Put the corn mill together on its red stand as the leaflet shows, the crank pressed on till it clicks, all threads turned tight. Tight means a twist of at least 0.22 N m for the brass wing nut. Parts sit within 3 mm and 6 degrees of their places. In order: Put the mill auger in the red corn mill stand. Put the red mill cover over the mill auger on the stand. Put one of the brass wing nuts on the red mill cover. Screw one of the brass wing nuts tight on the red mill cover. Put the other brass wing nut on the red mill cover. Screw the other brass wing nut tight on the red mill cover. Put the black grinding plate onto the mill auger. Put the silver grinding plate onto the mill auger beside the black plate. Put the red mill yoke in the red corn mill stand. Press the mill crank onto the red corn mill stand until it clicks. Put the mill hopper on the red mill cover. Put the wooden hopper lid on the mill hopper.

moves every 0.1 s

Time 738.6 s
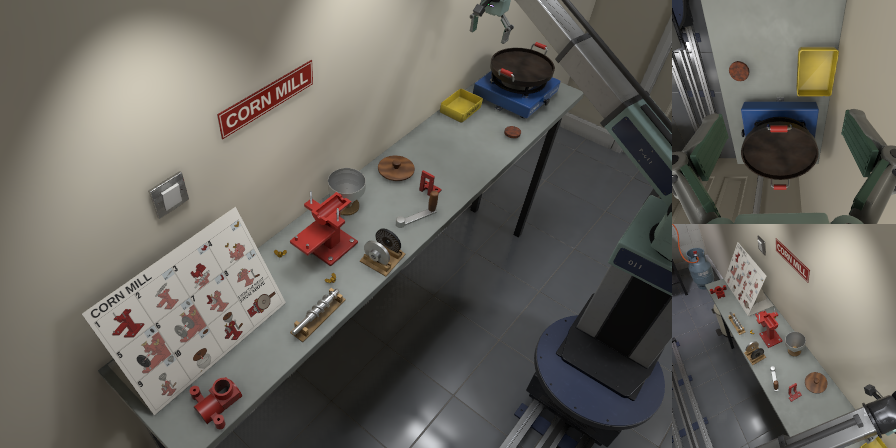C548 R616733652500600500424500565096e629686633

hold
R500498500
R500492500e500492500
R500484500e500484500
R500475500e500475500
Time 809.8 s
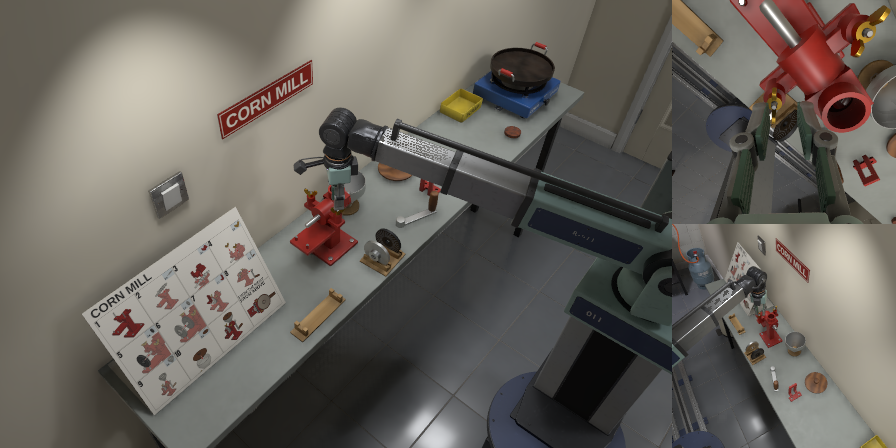C548 R499764507500600500485500599026e522710498

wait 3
R500500499
hold
hold
R500504500500503500500
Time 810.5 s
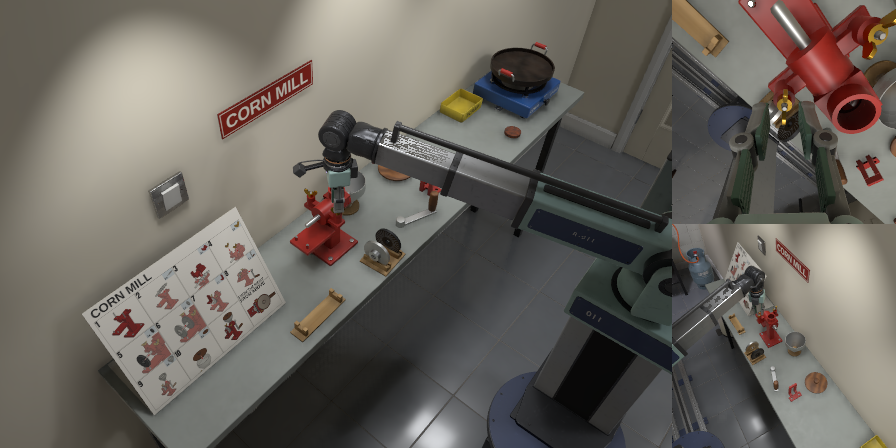C548 R499764506500600500485500599026e522710496

R500507500500506500500
R500510500500507500500
R500510500500507500500
R500507500500505500500
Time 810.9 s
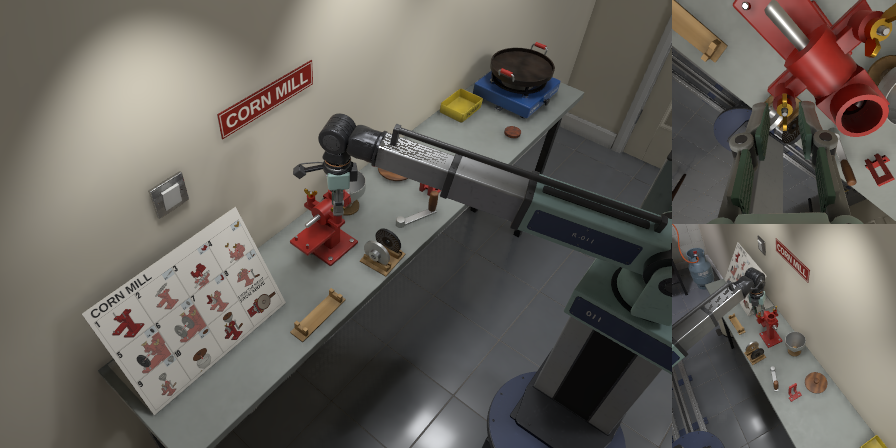C548 R499767506500600500492500600026e522712496

hold
hold
R500500500500500500474
hold
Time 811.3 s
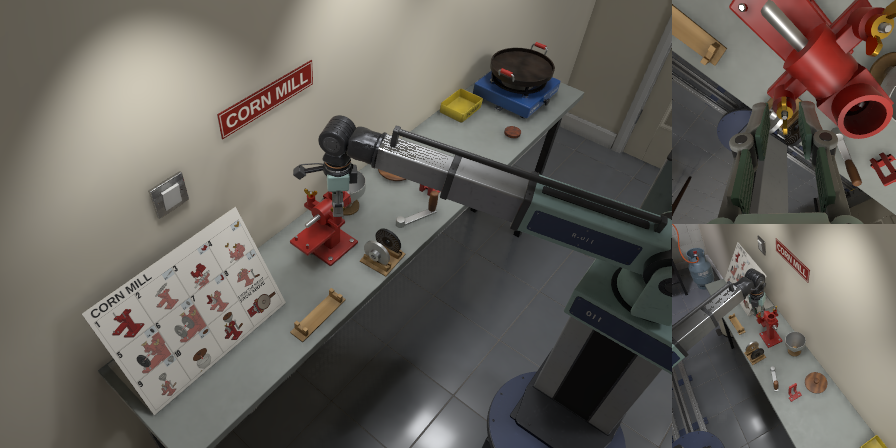C548 R499768506500600500495500600026e522713496

hold
hold
hold
hold
R500500500500503500500
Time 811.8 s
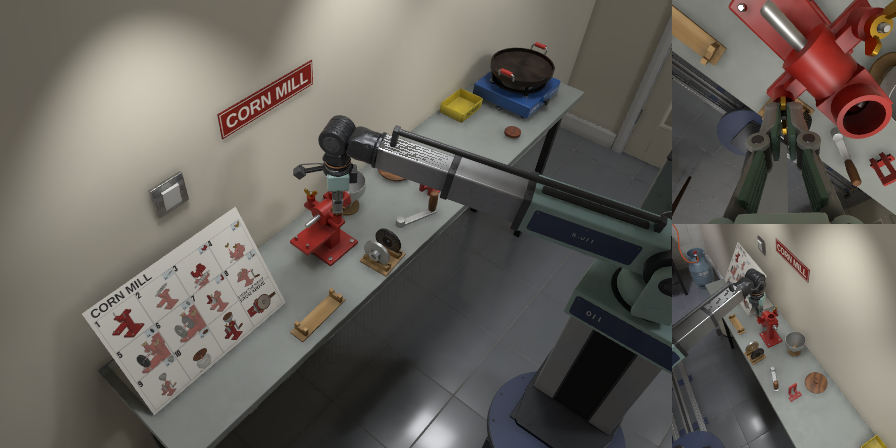C548 R499768506500600500495500600005e522713496

R500500500500519500500
R500500500500539500500
R500500500500553500500
R500500500500556500500
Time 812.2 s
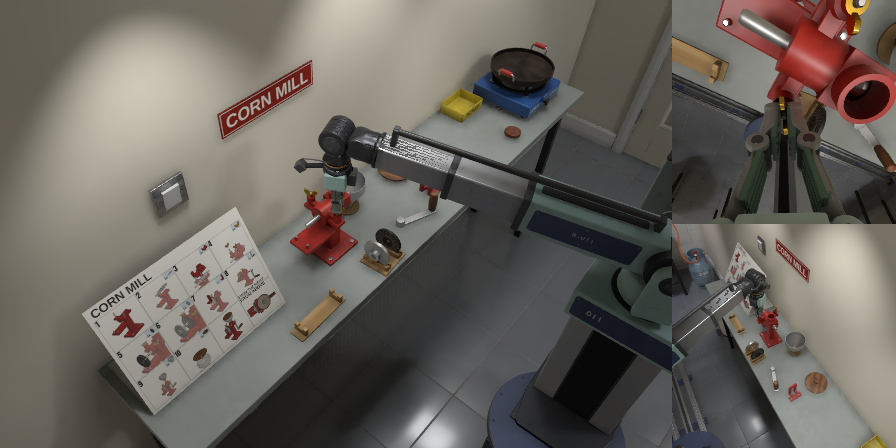C548 R499768506500600500528500596005e522713496

R500500499500541500500
R500500499500523500500
hold
hold
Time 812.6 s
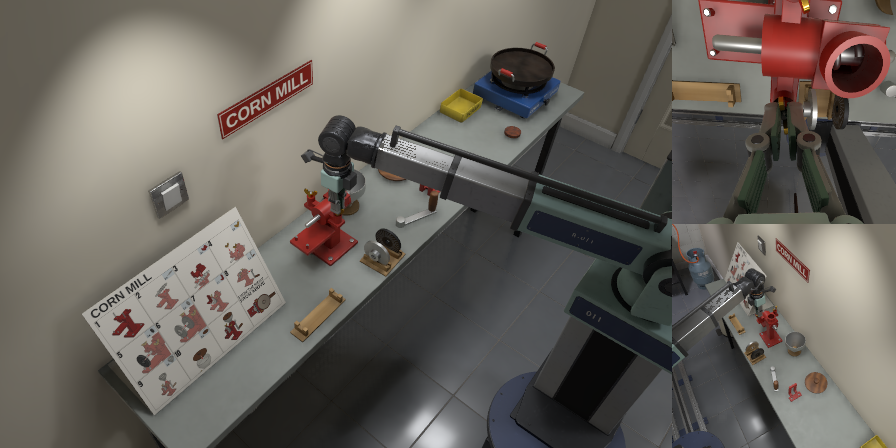C548 R499767506500600500559500581005e522713496

hold
hold
R500500499499502500516
hold
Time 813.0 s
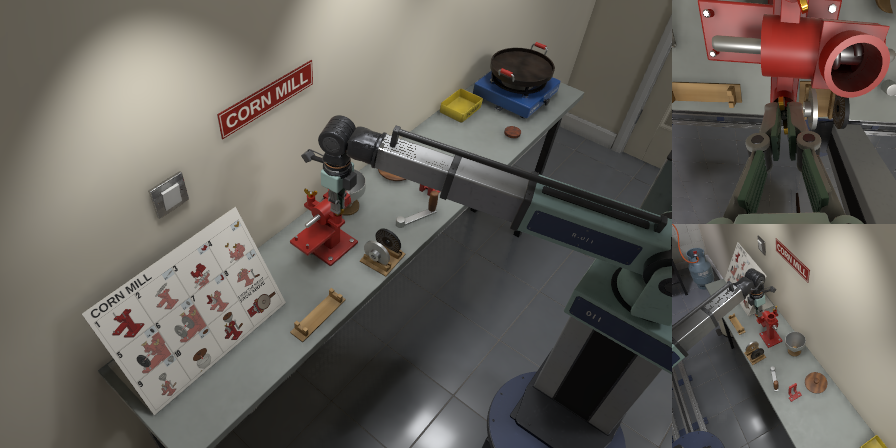C548 R499767506500600500560500580009e522713496

hold
hold
R501495501500500500504
R501487501501501500500
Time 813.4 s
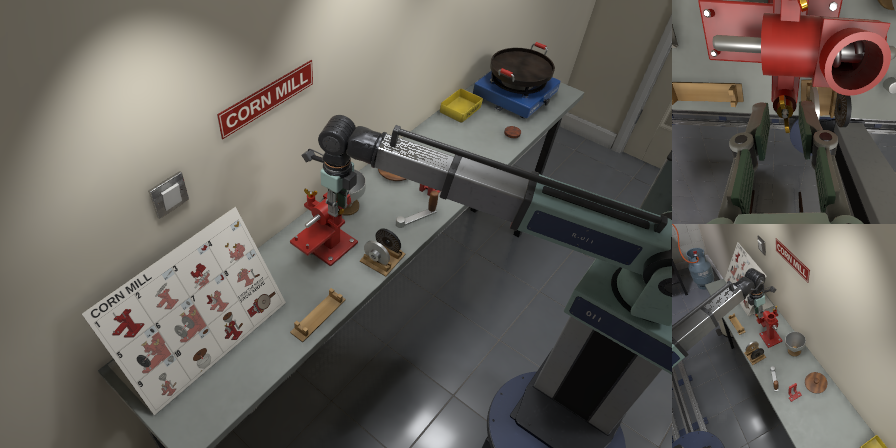C548 R499767506500600500561500580026e522713496

R508481500501507500513
R518480498502517499500
R530486498503528498519
R539493500505536498500
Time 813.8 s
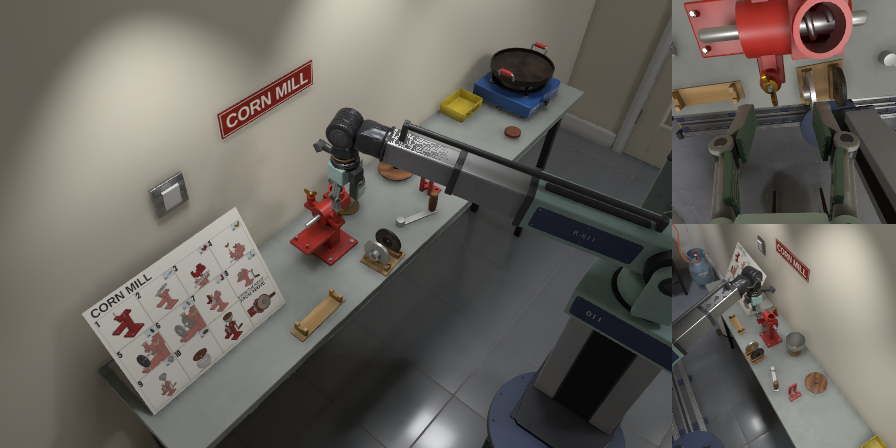C548 R505761505501600502576497565056e526708495

R543503503506542498519
R543515507506544498500
R541528511506545499515
R538540515507545500500
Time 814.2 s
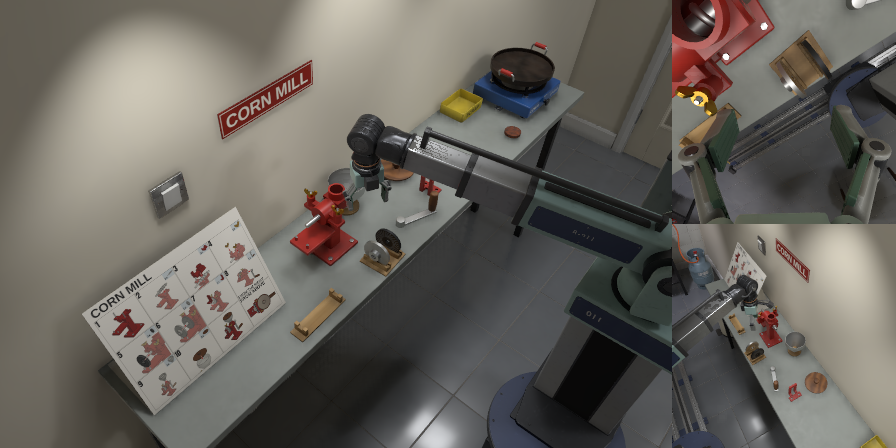C548 R519766508506600507598493520082e537711493

R536547515508545500510
R532552514509545501500
R527553511509544501505
R522553507509543502500
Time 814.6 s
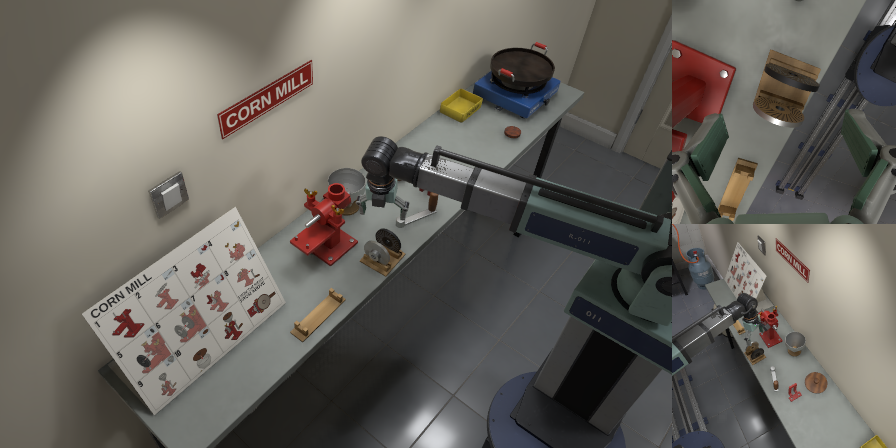C548 R530784512510599513594495468095e546726494

R516547503508537502500
R510537501506528502500
R505523499504518502500
R502511499
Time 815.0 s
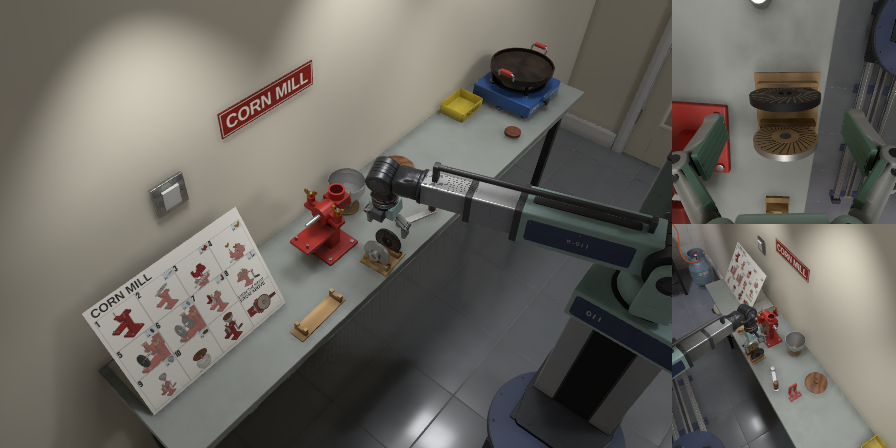C548 R533796513513598516580500440095e548738493

hold
hold
hold
R500508500
R500515500
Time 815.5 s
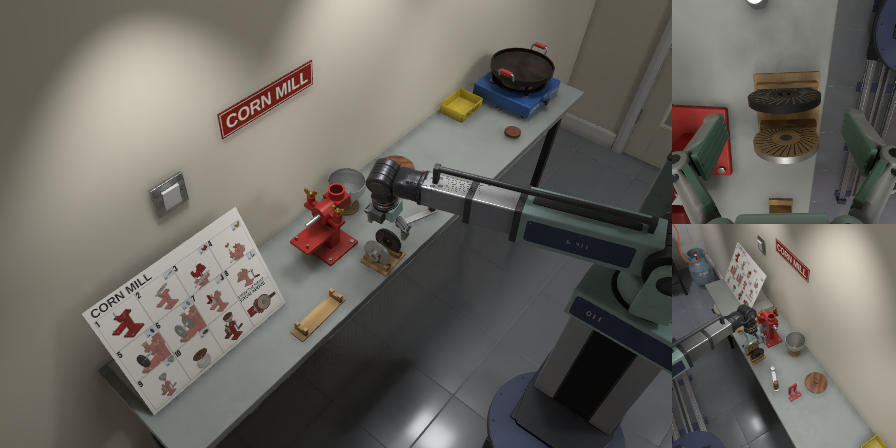C548 R533797513513598516579500439095e549739492

R500524501
R500527501
R500530500
R500528500
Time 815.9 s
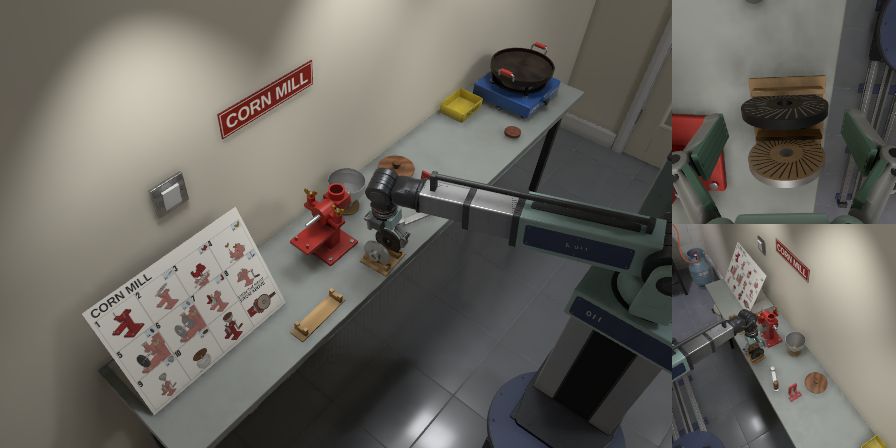C548 R533805513513598516579500439095e548746492

R500524500
R500517500
R500510500
hold
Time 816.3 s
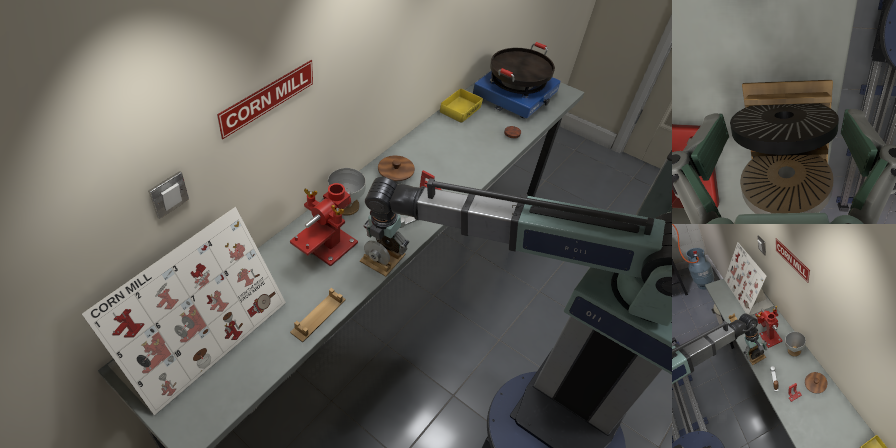C548 R533812513513598516579500439095e548752492

hold
R500500500500500500460
R500500500500500500460
R500500500500500500460
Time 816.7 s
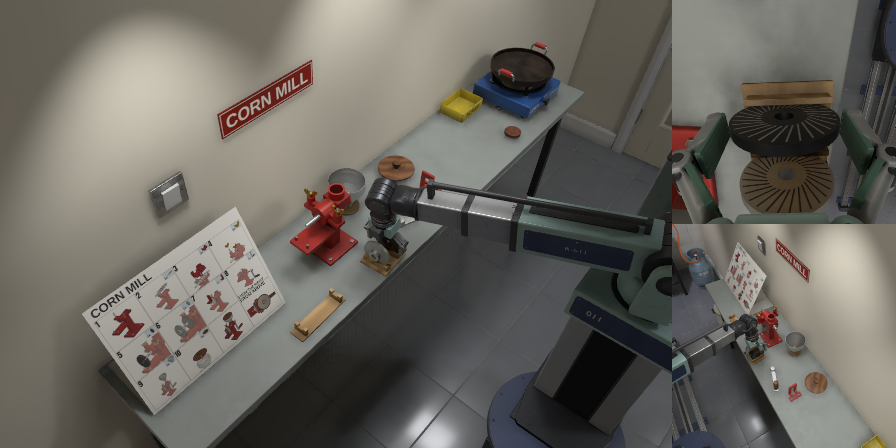C548 R533812513513598516579500439085e548752492

R500500500500500500460
R500500500500500500490
R500500500500500500490
R500500500500500500490
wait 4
R500490500
R499479500
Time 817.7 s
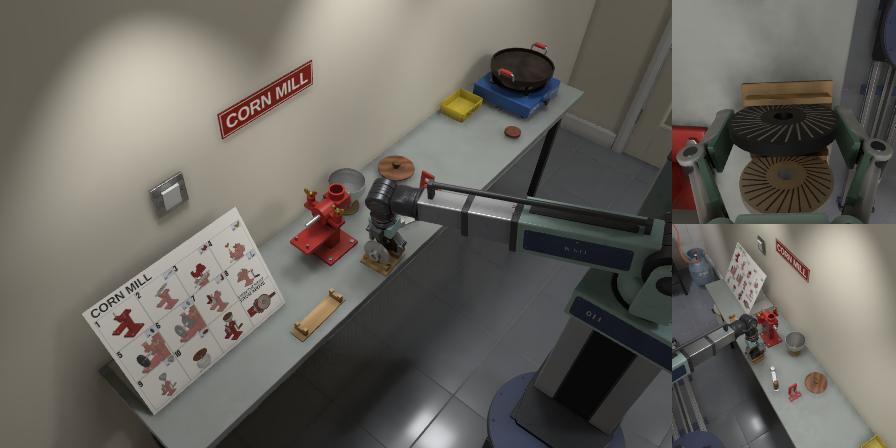C548 R533812513513598516579500439081e548752492

R496464497
R491453493
R485444489
R480438486
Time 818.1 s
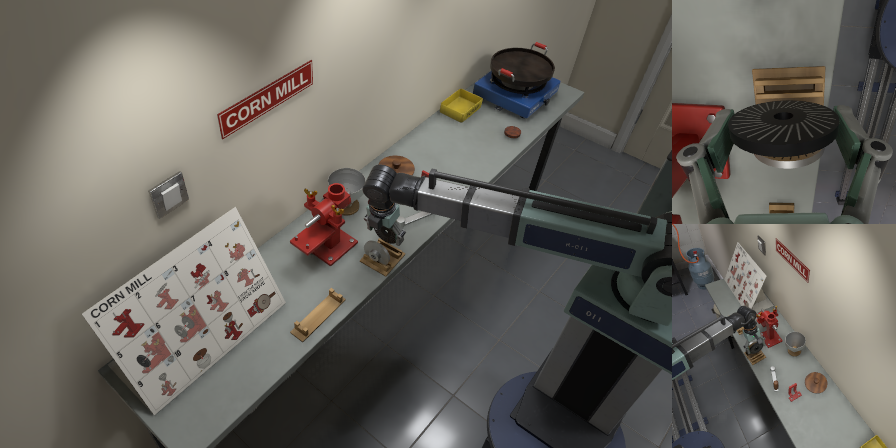C548 R531798511512598516579500439081e546740491

R478436485
R476435484
R475436484
R471437483
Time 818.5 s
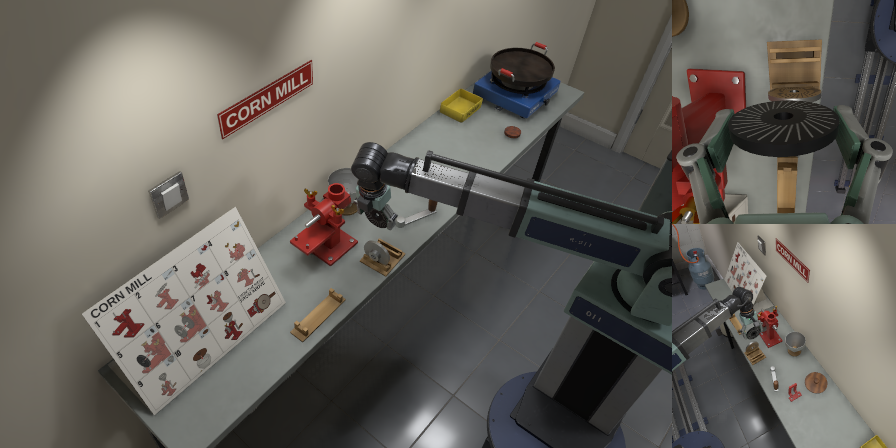C548 R523776506513598516579500439081e539722487

R466441482
R459447482
R450461482500501500500
R442476482500502500500
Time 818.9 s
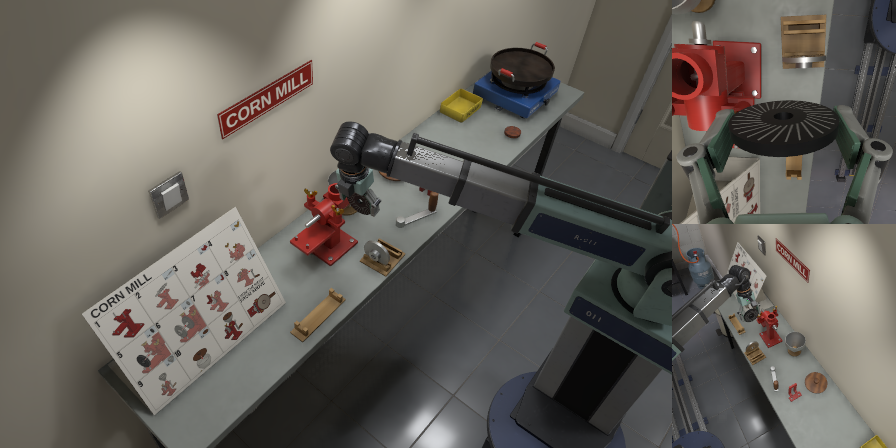C548 R510758500513598517579500438081e526706482

R436495484500502500500
R434511487500503500500
R437525491500503500500
R442535495500504500500
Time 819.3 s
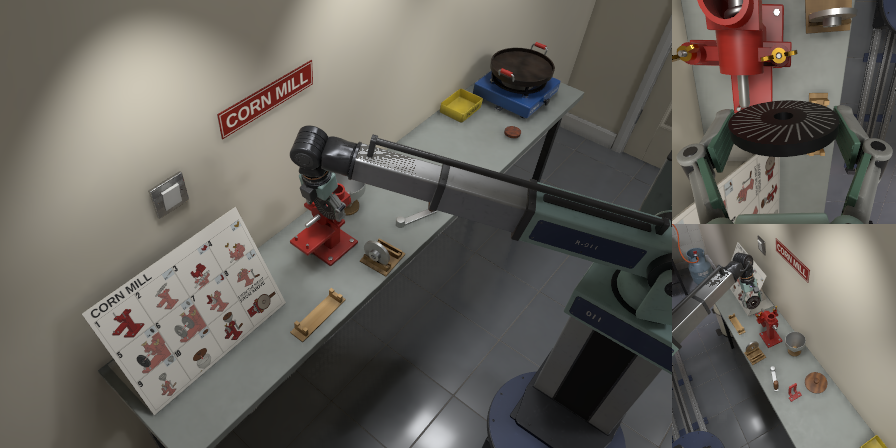C548 R489760495514598516577500436081e505707479

R451544499500504500500
R462549503500504500500
R478546506
R491536506500502501500
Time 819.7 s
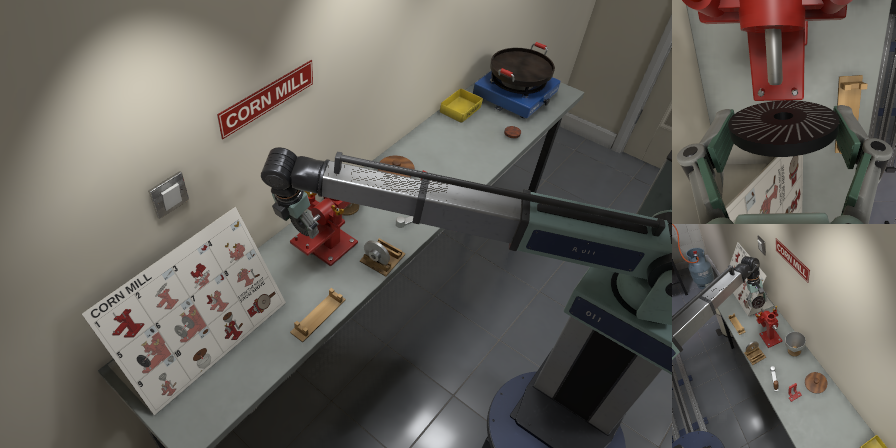C548 R474775496515598516574499433081e490721480

R499522504
hold
hold
hold
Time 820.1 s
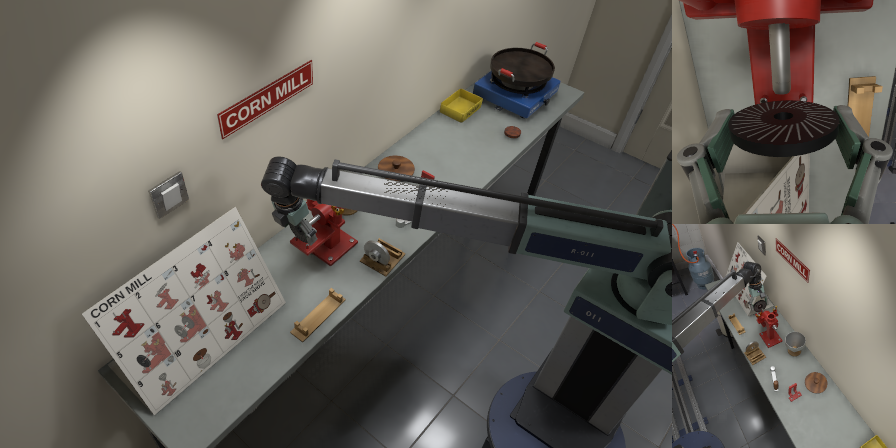C548 R474781497514598515573500432081e490726481

hold
R503502504
R505504507
R507505508
R507502508
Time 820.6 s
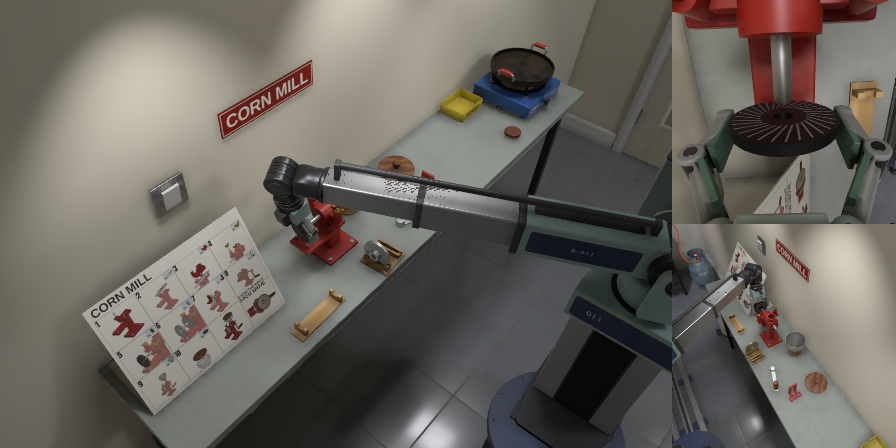C548 R475782499514598515573500432081e491727483

R507500507
R508499508
R511499512
R515499516
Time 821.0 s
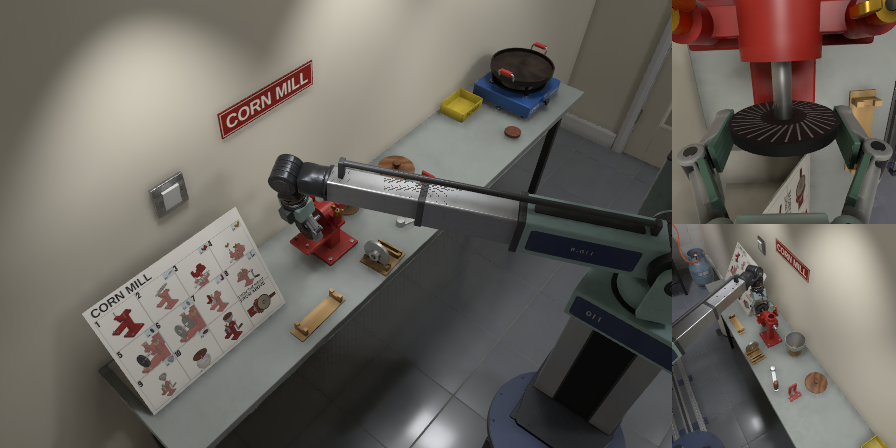C548 R478783501514598515573500432081e494727485

R517499518
R516499518
R513499514
R509499510
